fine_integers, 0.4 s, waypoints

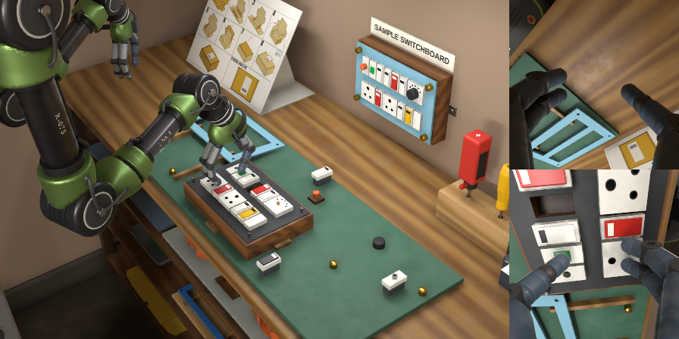R 471 -85 88, -7 0 -100, -100 -1 7, 53, tips 0 -34 144, 12 35 146, -12 36 146. L 460 386 166, 0 0 -100, 73 69 0, 56, tips 0 37 146, 12 -36 146, -12 -36 147. Base. Camera -131 -1194 1006, 42 69 -59, 83 -55 -6
47067,-8460,8840,21935,-21791,-701,5250,0,-3412,14419,1152,3542,14642,-1151,3555,14639,46009,38580,16595,-12441,-28837,33,5590,0,3719,14566,1152,-3575,14634,-1151,-3588,14652,0,0,0

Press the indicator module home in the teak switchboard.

47029,-7919,9539,21782,-21595,-1015,10648,0,-7196,14347,1151,5971,14649,-1152,5984,14646,46083,38580,16597,-12434,-28825,34,5626,0,3695,14581,1152,-3608,14638,-1151,-3622,14656,3,13,3
